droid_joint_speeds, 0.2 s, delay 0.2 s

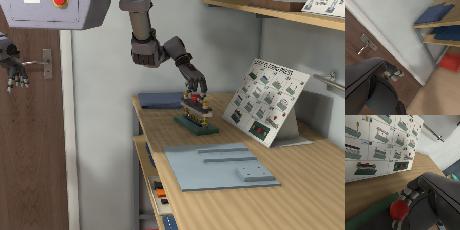R joints 38 -4 48 -35 -106 119, 544 -334 130, -1 0 -100, -50 -87 0, 36, tips 13 23 124, 23 74 125, 5 72 125, -12 43 56, -28 40 51. L joints -34 33 137 11 -63 26, 319 341 175, 0 0 -100, -100 0 0, 96, tips 15 12 123, 26 -105 124, 5 -106 125, -16 -106 122, -40 -102 103. Torso joints 605. Base. Camera -1368 -649 589, 94 20 -27, 21 -98 1

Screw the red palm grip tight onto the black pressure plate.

[-0.70, -0.04, 1.11, -0.27, 0.85, -1.86, 0.58, -0.001, -0.013, 0.002, 0.000, 0.011, 0.000, 0.000, 0.013, 0.001, 0.000, 0.000, 0.000, 0.000, 0.000, 0.000, 0.00, -0.01, 0.00, 0.00, 0.00, -0.01, 0.00, 0.000, 0.000, 0.000, 0.000, 0.000, 0.000, 0.000, 0.000, 0.000, 0.000, 0.000, 0.000, 0.000, 0.000, 0.000, 0.000, 0.000, 0.000, 0.00]
